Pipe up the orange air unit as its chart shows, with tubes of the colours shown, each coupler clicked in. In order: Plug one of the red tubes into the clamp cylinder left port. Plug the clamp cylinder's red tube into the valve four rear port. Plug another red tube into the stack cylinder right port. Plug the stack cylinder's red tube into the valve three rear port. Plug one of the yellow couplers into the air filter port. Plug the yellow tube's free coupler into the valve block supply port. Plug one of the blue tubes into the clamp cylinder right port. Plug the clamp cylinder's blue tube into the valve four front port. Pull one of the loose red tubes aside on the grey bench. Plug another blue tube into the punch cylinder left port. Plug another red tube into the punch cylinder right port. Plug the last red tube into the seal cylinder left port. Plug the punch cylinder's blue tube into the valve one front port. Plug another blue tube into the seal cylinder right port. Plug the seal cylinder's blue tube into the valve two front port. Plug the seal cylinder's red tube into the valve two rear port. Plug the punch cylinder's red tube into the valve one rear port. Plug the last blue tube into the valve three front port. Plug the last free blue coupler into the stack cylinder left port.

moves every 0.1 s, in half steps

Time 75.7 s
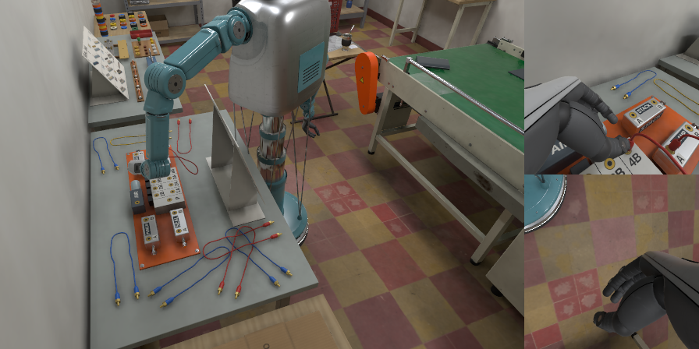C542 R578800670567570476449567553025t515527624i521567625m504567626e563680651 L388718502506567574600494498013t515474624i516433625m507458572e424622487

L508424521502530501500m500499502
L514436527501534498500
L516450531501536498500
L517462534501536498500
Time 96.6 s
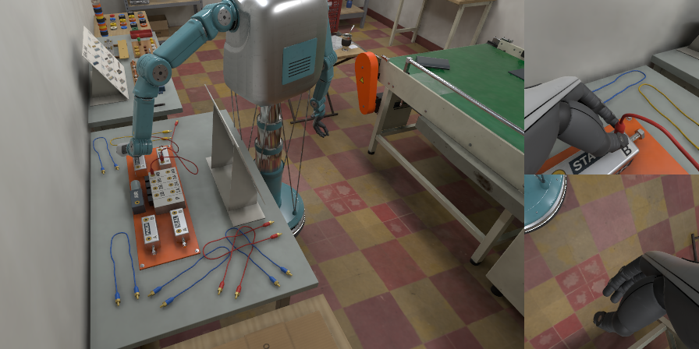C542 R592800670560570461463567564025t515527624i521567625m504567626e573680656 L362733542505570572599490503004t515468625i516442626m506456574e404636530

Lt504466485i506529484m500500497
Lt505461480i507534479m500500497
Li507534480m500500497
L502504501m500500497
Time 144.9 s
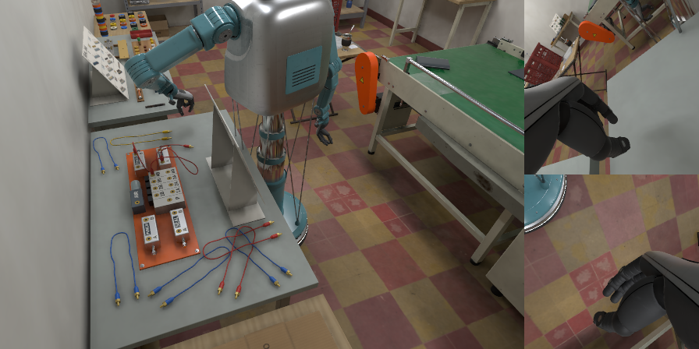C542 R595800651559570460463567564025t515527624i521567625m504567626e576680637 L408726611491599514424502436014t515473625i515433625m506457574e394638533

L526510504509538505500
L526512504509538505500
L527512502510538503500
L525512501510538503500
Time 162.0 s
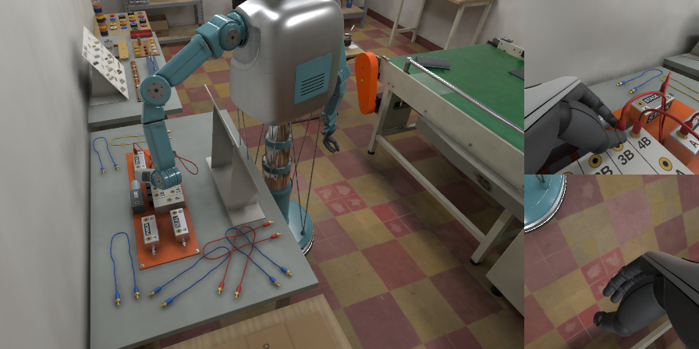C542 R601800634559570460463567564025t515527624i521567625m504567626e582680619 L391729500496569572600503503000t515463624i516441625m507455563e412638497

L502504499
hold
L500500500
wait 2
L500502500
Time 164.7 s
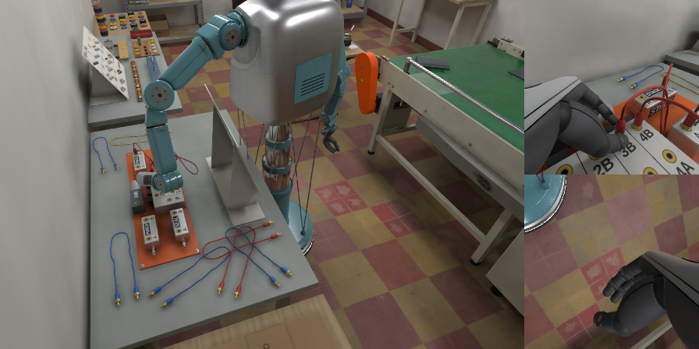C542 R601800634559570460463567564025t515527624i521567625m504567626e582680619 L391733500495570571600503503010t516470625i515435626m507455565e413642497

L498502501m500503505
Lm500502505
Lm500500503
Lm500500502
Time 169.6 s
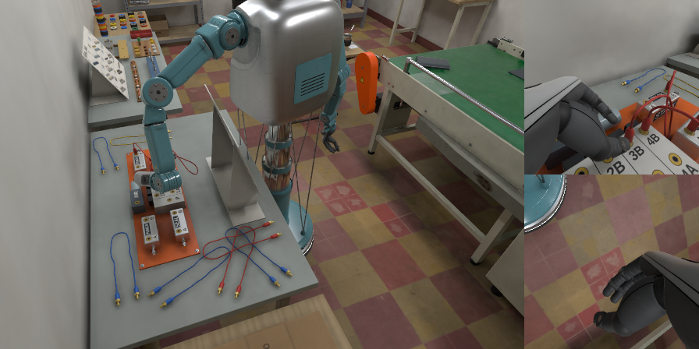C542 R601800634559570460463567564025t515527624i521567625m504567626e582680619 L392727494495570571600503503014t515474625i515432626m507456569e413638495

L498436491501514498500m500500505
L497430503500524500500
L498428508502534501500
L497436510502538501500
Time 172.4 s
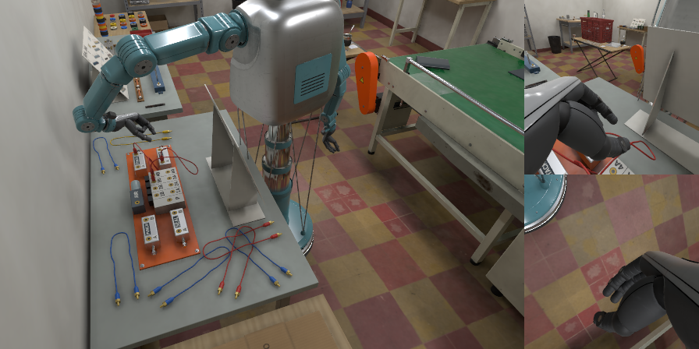C542 R601800634559570460463567564025t515527624i521567625m504567626e582680619 L395689510571570491485503401013t515474625i515433625m507457574e404610497

L501500502500504500500
hold
L500500500
hold
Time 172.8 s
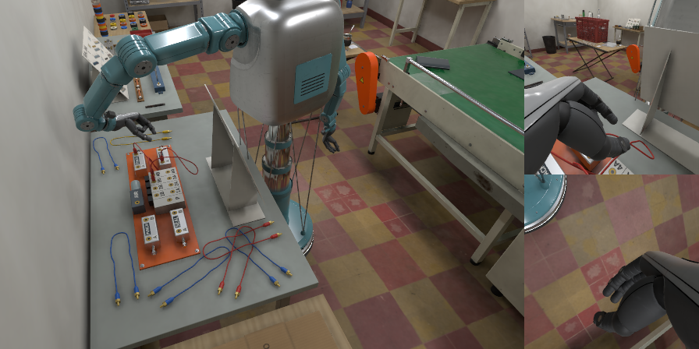C542 R601800634559570460463567564025t515527624i521567625m504567626e582680619 L395689511571570490483503402013t515474625i515433625m507457574e404610497

B503498500
B509494500
B518487500
B528480500
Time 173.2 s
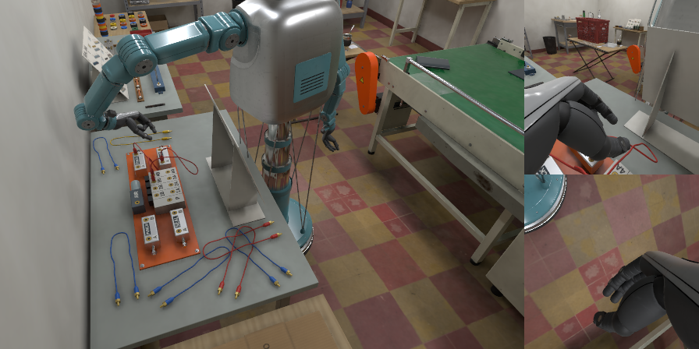C542 R601800638559570461463567564025t515527624i521567625m504567626e582680624 L395690515571570490483503402013t515474625i515433625m507457574e403610502

B536474499
B542469499
B547466500
B551464500
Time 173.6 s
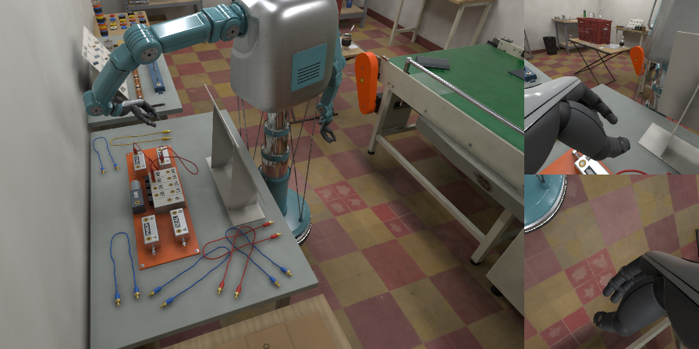C542 R600800660559570460463567564025t515527624i521567625m504567626e581680646 L394690537571570490483503402013t515474625i515433625m507457574e402610524

B552462499
B552462499
B549465499
B545468500
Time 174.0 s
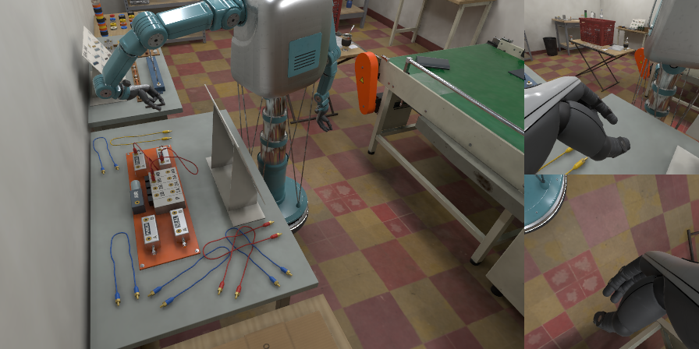C542 R599800688559570460464567564025t515527624i521567625m504567626e580680674 L393689566571570490483503402013t515474625i515433625m507457574e401610552

B539472500
B532477500
B523483499
B514490500
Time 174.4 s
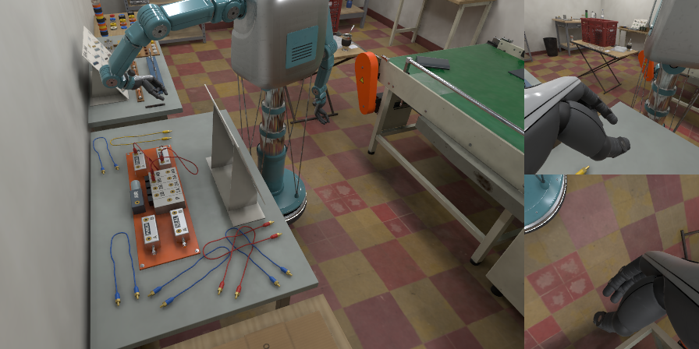C542 R598800706559570460464568564025t515527624i521567625m504567626e579680692 L392689585571570489482503402013t515474625i515433625m507457574e400610571

hold
hold
hold
hold
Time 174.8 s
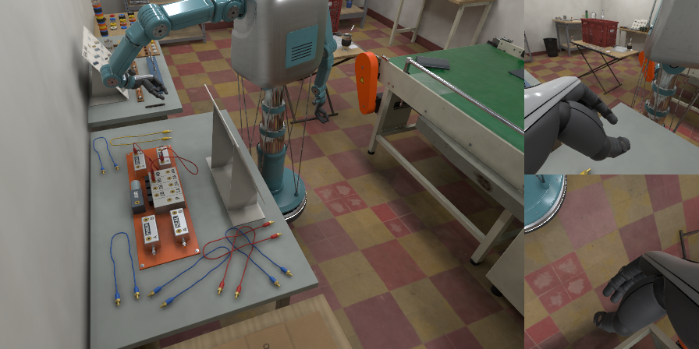C542 R598800707559570460464567564025t515527624i521567625m504567626e579680693 L392690585571570490483503402013t515474625i515433625m507457574e400610572

hold
hold
hold
hold
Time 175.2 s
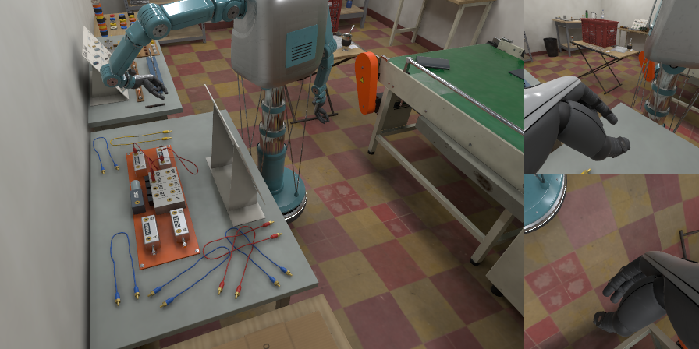C542 R598800708559570460464567564025t515527624i521567625m504567626e579680693 L392690585571570490483503402013t515474625i515433625m507457574e400610572

R500504500e500504500 L500504500
R500512500e500512500 L500512500e499512502
R500526500e500526500 L500526500e497524503
R500538500e498538501 L500538500e496534505
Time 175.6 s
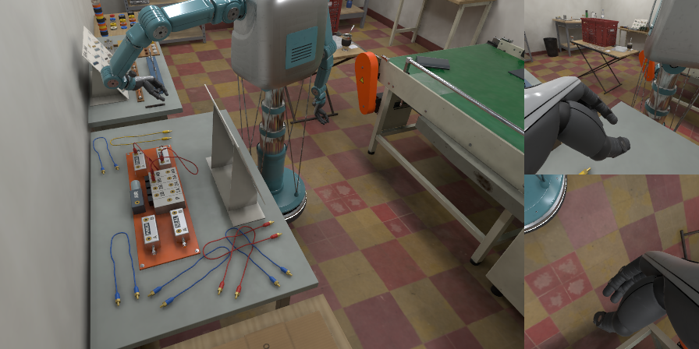C542 R598803708559570460464567564025t515527624i521567625m504567626e579683694 L392692585571570490483503402013t515474625i515433625m507457574e400613572

R500550500e486546512 L499548502e494544507
R500554500e472550523 L499554502e494550507
R500550500e480548517 L500550500e496546507
R500544500e494544505 L498544499e496540505
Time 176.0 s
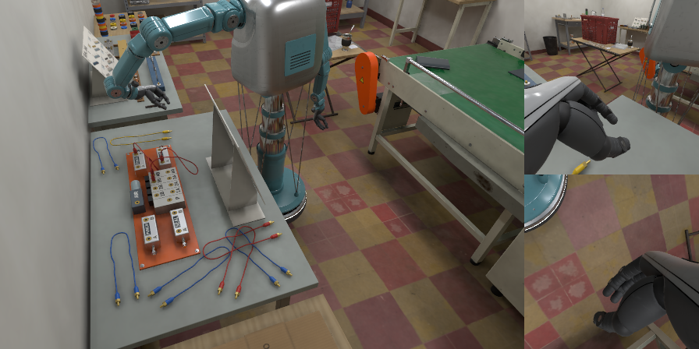C542 R598813707559570460464567564025t515527624i521567625m504567626e575693697 L392703586571570490483503402013t515474625i515433625m507457574e399623574

R502542501e500542500 L501540498e496538505
R502542501e497542503 L500542500e494538507
R500542500e494542507 L500544500e494540507
R500540500e499540502 L500540500e494538507
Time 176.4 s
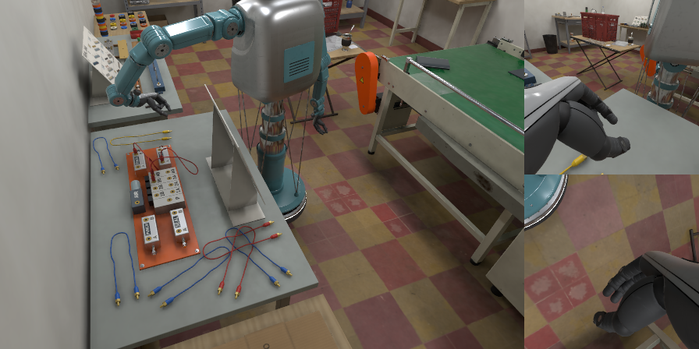C542 R599822707559570460464567564025t515527624i521567625m504567626e574702698 L392712585571570490483503402013t515474625i515433625m507457574e398631575

R500540500e502540501 L500538500e494536507
R502540499e502540499 L500538500e494536507
R500542500e497542503 L500542500e493538508
R498542499e498542501 L500542500e493538508
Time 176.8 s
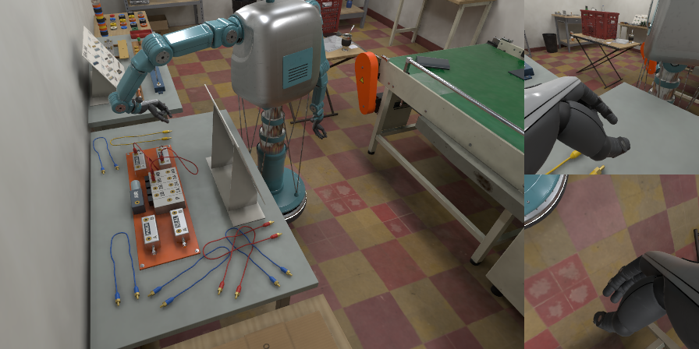C542 R599831707559570460464567564025t515527624i521567625m504567626e574710698 L392720586571570490483503402013t515474625i515433625m507457574e396639576

R498542501e497542503 L500542500e493538508
R500540500e500540500 L500540500e493536508
R499534502e514536489 L500532500e493528510
R499522502e523526478 L500522500e493518510
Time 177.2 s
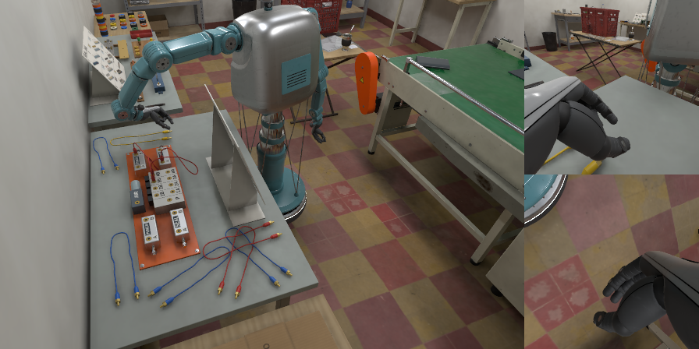C542 R598839707559570460464568564025t515527624i521567625m504567626e575719697 L392729586571570490483503402013t515474625i515433625m507457574e395646578

R499510502e515512486
hold
hold
hold
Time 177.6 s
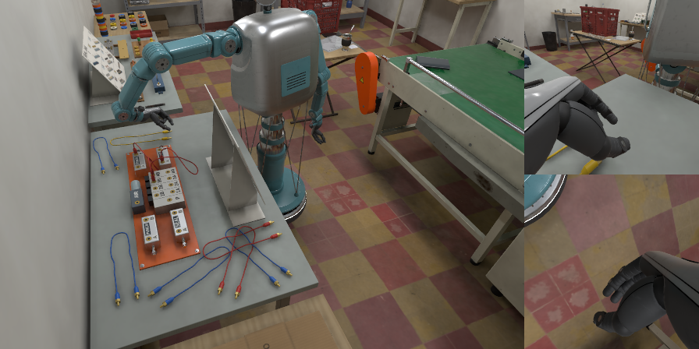C542 R598840708559570460464567564025t515527624i521567625m504567626e577720696 L392730585571570490483503402013t515474625i515433625m507457574e394647579

hold
L500500500500502500500
L502496501501508504500
L502492501503516509500
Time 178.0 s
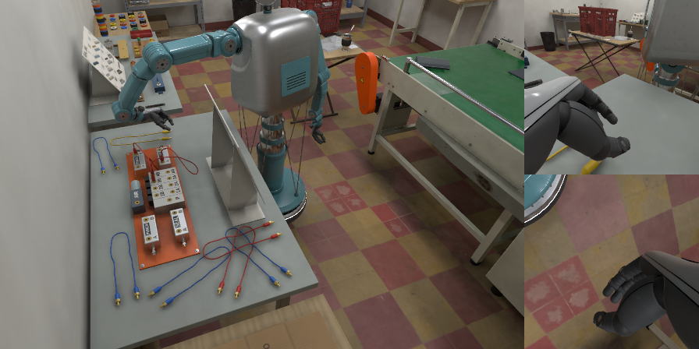C542 R598840708559570460464567564025t515527624i521567625m504567626e577720696 L392729585570571488480503402013t515474625i515433625m507457574e394646579

L504490501504524516500
L504492501507530519500
L504494501509534519500
L504494501509534517500
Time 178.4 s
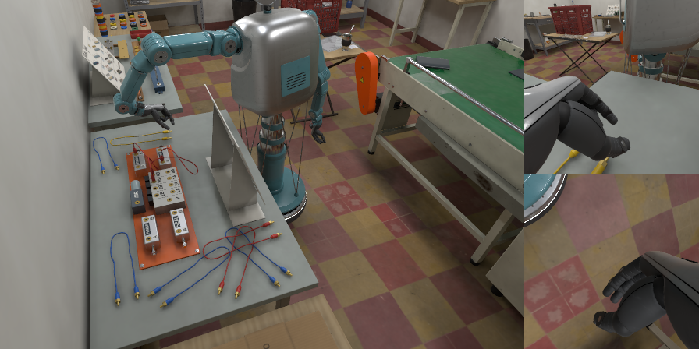C542 R598840708559570460464567564025t515527624i521567625m504567626e577720696 L392728585557579479460504408013t515474625i515433625m507457574e395638580

L504496501509532517500
L504498501511532518500
L504498499512534516500
L504498499512534514500
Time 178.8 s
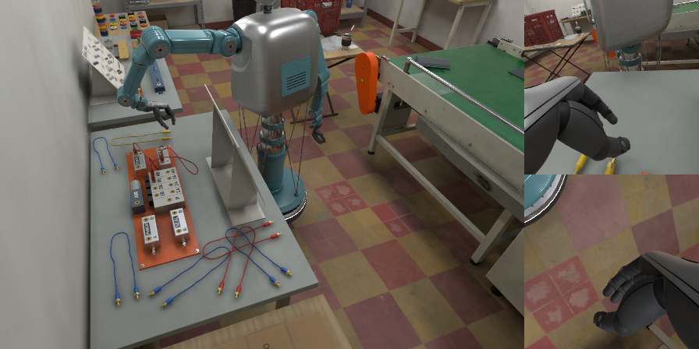C542 R598840708559570460464567564025t515527624i521567625m504567626e577720696 L392728585541587473439504421013t515474625i515433625m507457574e396632581

L504498499514532515500
L504498499517532513500
L504500499517532513500
L502502499516532511500
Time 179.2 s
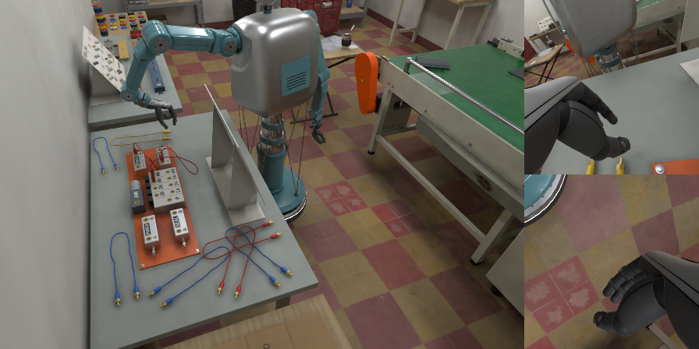C542 R598840708559570460464567564025t515527624i521567625m504567626e577720696 L393728585525594476422505438013t515474625i515433625m507457574e397627581

L501502498516532509500
L501502496518534510500
L501502496518534510500
L499502496519532508500
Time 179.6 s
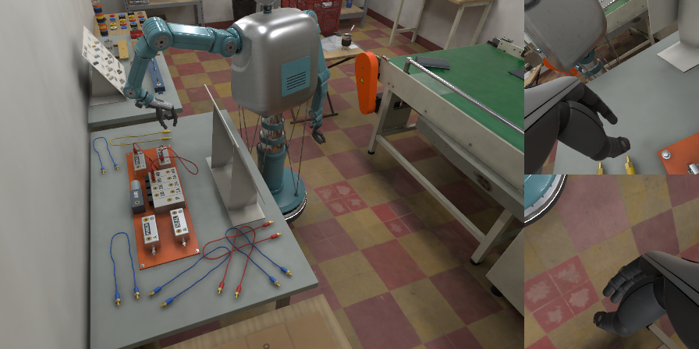C542 R598840708559570460464567564025t515527624i521567625m504567626e577720696 L392728585513598483409505460013t515474625i515433625m507457574e398624581

L497502497519532506500
L497504497520534504500
L497506497520534502500
L495506494520532502500
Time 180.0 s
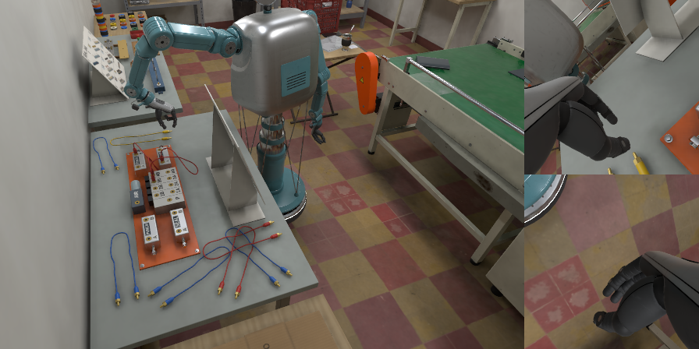C542 R598840708559570460464567564025t515527624i521567625m504567626e577720696 L392729585508600495402507484013t515474625i515433625m507457574e399624580

L493506494520532502500
L493506496521532500500
L492506498521532498500
L490508497520532497500
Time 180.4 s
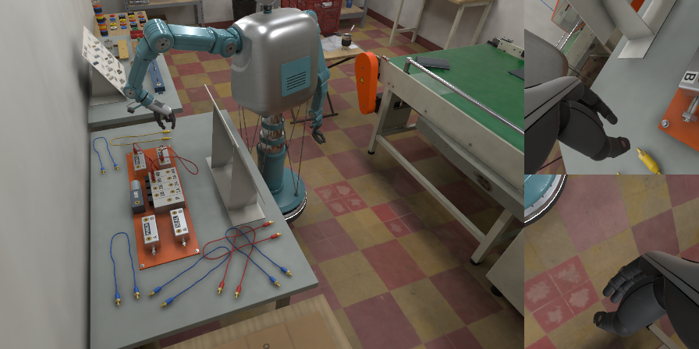C542 R598840708559570460464567564025t515527624i521567625m504567626e577720696 L390730584508599509401507508013t515474625i515433625m507457574e399626579

L490508497520534496500
L488508497520534496500
L488508497519532493500
L488508497517532492500
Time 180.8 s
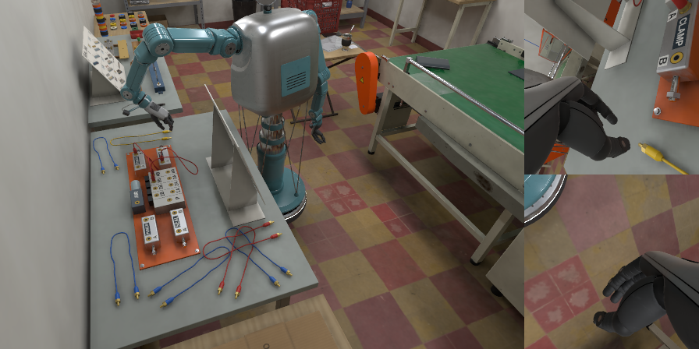C542 R598840708559570460464567564025t515527624i521567625m504567626e577720696 L388732584515597521406508533013t515474625i515433625m507457574e398630578

L488510498517534491500
L486510498517534491500
L485510500518532489500
L485508500516532488500
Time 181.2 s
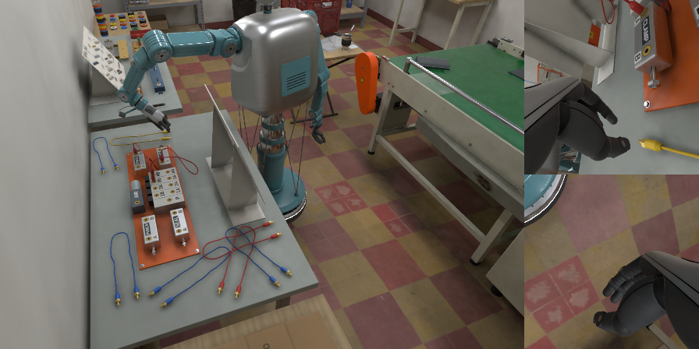C542 R598840708559570460464567564025t515527624i521567625m504567626e577720696 L386734584528592528417509555013t515474625i515433625m507457574e396636578

L485508500514532488500
L487510500514534488500
L487510500515534486500
L487510502513532483500
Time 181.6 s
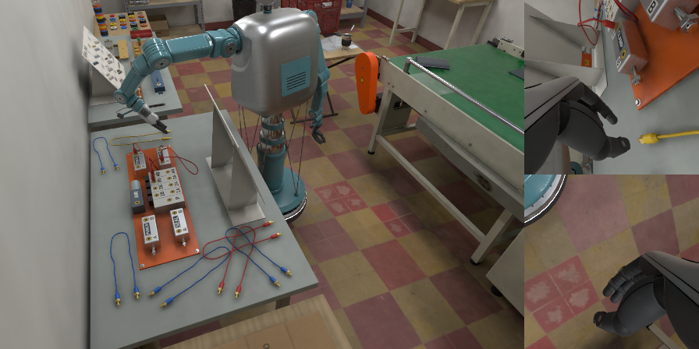C542 R598840708559570460464567564025t515527624i521567625m504567626e577720696 L384735584544585529434509575013t515474625i515433625m507457574e395644579

L487510502511532483500
L489510503509534484500
L488508505509534484500
L488508507508532481500
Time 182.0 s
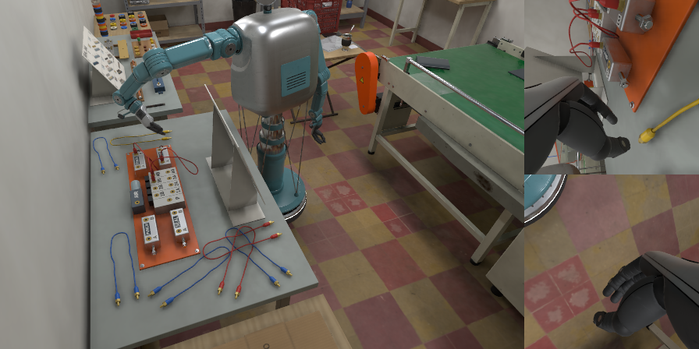C542 R598840708559570460464567564025t515527624i521567625m504567626e577720696 L382737584561576522455510589013t515474625i515433625m507457574e393654581

L489512509506526485500
L490512512503518490500
hold
L499504504501502498500
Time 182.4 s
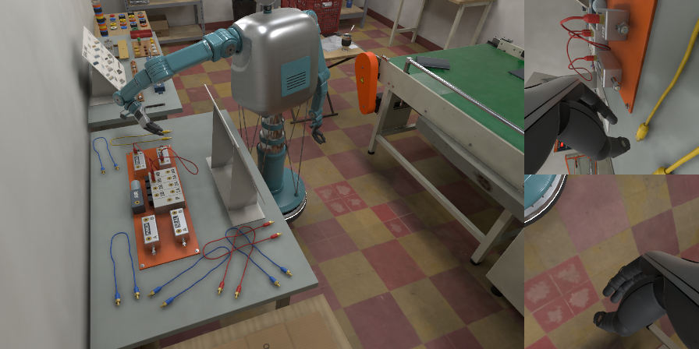C542 R598840708559570460464567564025t515527624i521567625m504567626e577720696 L380738586569570516469510594013t515474625i515433625m507457574e393662584

hold
L500500500500500500500
hold
L502508501500504500500
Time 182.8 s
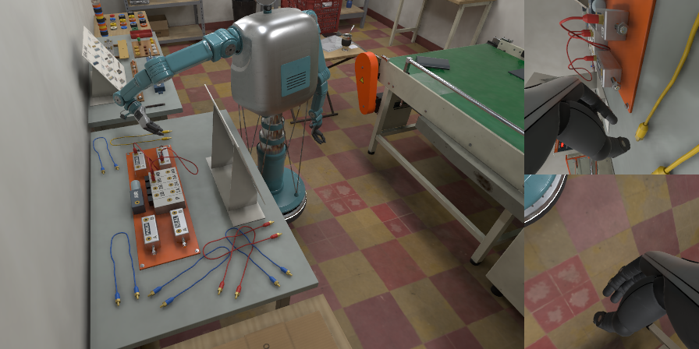C542 R598840708559570460464567564025t515527624i521567625m504567626e577720696 L380738586569570516469510594013t515474625i515433625m507457574e393662584

L505524504500510500500
L511534505500512500500
L515536506500510500500
L512530503
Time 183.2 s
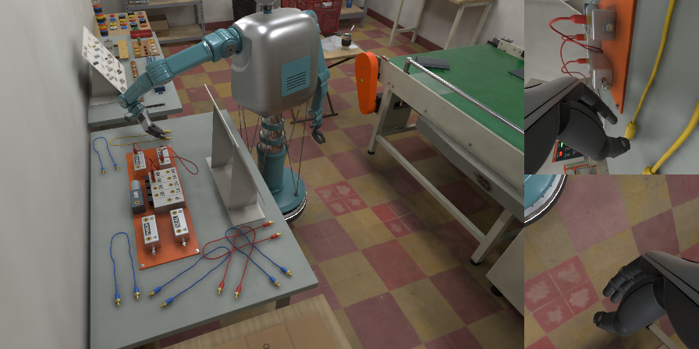C542 R598840708559570460464567564025t515527624i521567625m504567626e577720696 L382744587570570511475510596013t515474625i515433625m507457574e393665585

L506524502
L500516500t500494499i500504500
L500512500
L500510500t501494500i500504500
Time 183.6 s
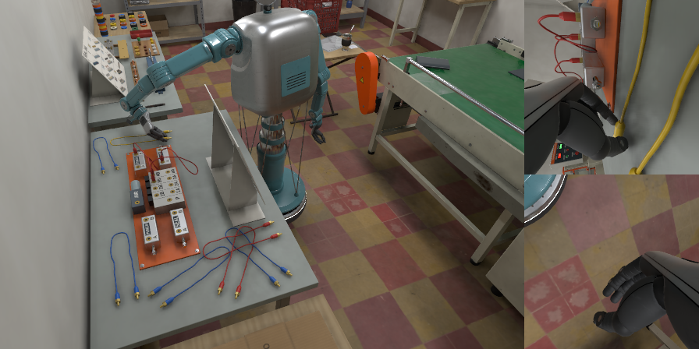C542 R598840708559570460464567564025t515527624i521567625m504567626e577720696 L383748587571570510476510597009t513471624i515436625m507457574e393668586

Li500504500
Lt503496500i500504500
Lt504495500i501505500
Lt504494500i500505500
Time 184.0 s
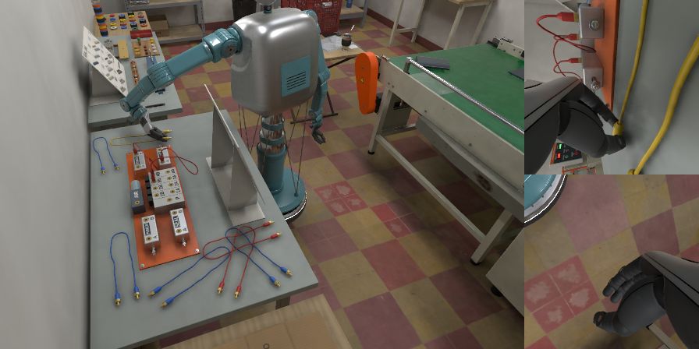C542 R598840708559570460464567564025t515527624i521567625m504567626e577720696 L382748587571570511476510597004t511468624i516440626m507457574e393669586

Lt504494500i501505500
L502502501t504496499i501504499
L502496501t505490497i502509497m500500498
L502482501t505485495i503514494m500500497
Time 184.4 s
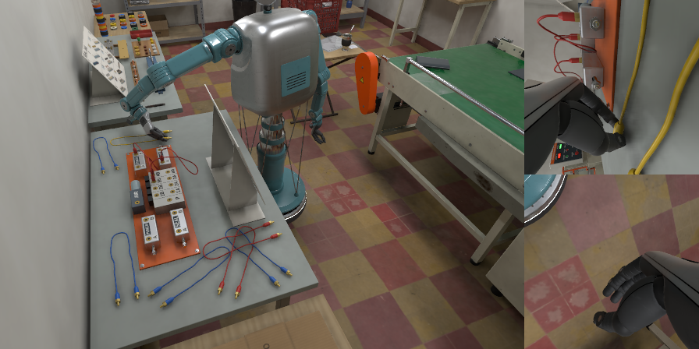C542 R598840708559570460464567564025t515527624i521567625m504567626e577720696 L383748587571570510476510597002t513466625i516442626m507456574e393668586

L500464500t503486495i502513495m500500497
L500452500t501491497i500508497m500500497
L500444500t501493498i500506498m500500497
L500448500m500500497
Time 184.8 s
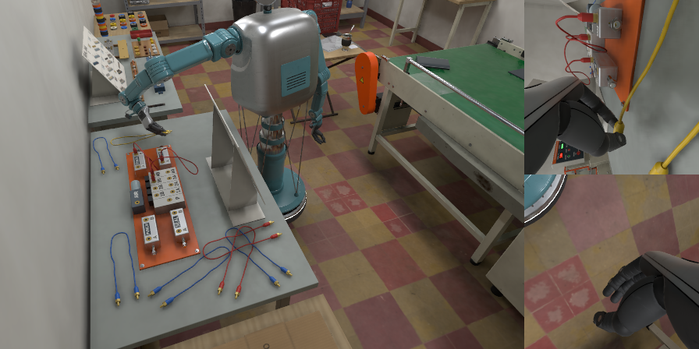C542 R598840708559570460464567564025t515527624i521567625m504567626e577720696 L383739587570570510476510597001t513466624i516442625m507456570e393660583

L500458500m500500497
L501474498m500500497
Lm500500497
L500498500m500500497
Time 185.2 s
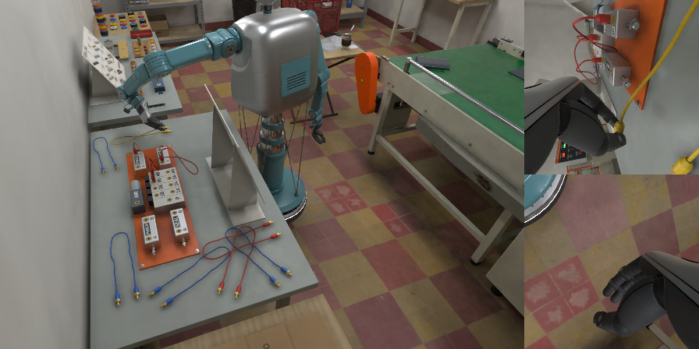C542 R598840708559570460464567564025t515527624i521567625m504567626e577720696 L383733587570570510476510597002t513466624i516442625m507456566e393655582

Lm500499498
hold
L500496500
L499476502500504500500
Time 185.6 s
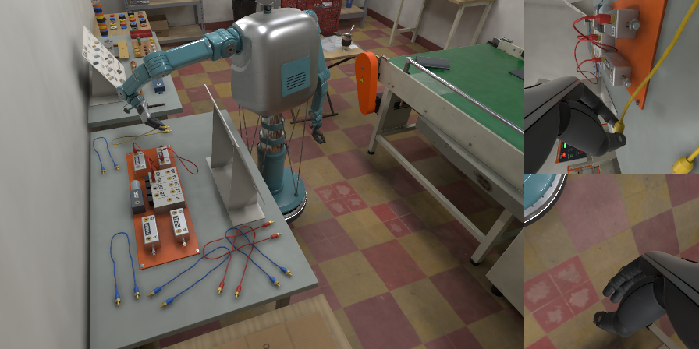C542 R598840708559570460464567564025t515527624i521567625m504567626e577720696 L383733587571570510476510597002t513466624i516442625m507455564e393655582

L499450504500508500500
L499422510500514500500
L499406518500520500500
L498408527500526500500e502426507
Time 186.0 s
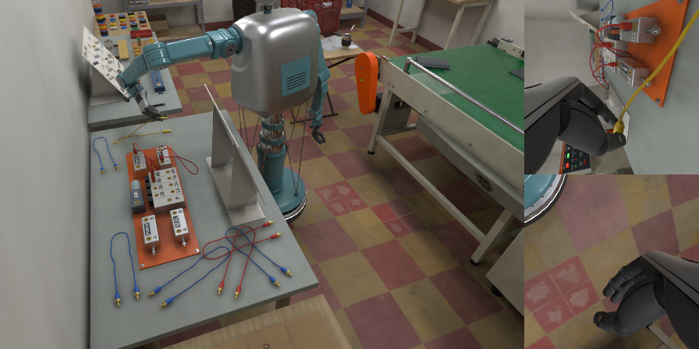C542 R598840708559570460464567564025t515527624i521567625m504567626e577720696 L382718589571571503486510598002t513466624i516442625m507455564e394645580

L498418535500530500500t500490497i501509497e495424524
L498428543499534498500t500491497i501508497m500500499e492432533
L496436549501534498500t501493498i501507498e494440536
L496446549501536498500e492448541
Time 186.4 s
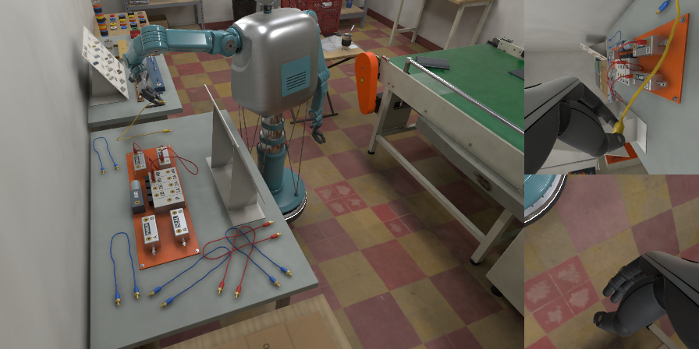C542 R598840708559570460464567564025t515527624i521567625m504567626e577720696 L382702596570571486509510599002t512466624i516442625m507455563e393630586

L495454551500536500500e492448550
L496462555500536500500e492444562
L497468560501534498500e495438574
L496474562501534498500e498440583
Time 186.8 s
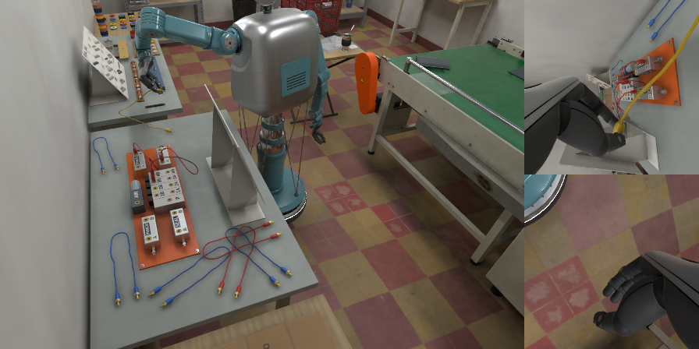C542 R598840708559570460464567564025t515527624i521567625m504567626e577720695 L381694607564570468535510593002t512466624i516442625m507455563e391618599

L496478562502536501500t501492498i501508497e505442589
L496484563502536501500t501490497i501510496e506456577
L497486566502536501500i501509497
L497490566500534500500t501492498i501507498
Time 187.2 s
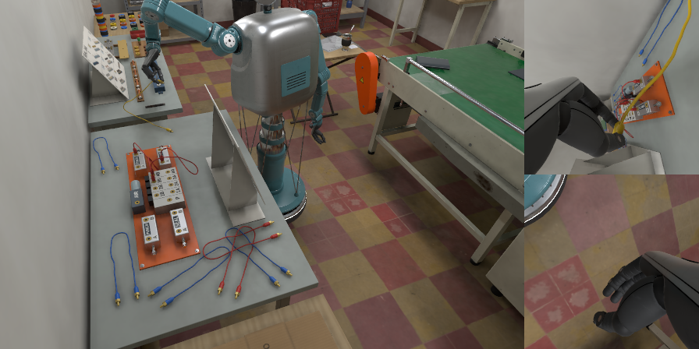C542 R598840708559570460464567564025t515527624i521567625m504567626e577720696 L380690620553570453558510581002t512466624i516442625m507455563e392609615

L497492566500534500500t502493498i501506498e498496549
L496496555500528500500e497500537
L496498541502522501500t502492498i502508498
L498500522t501493498i501507498
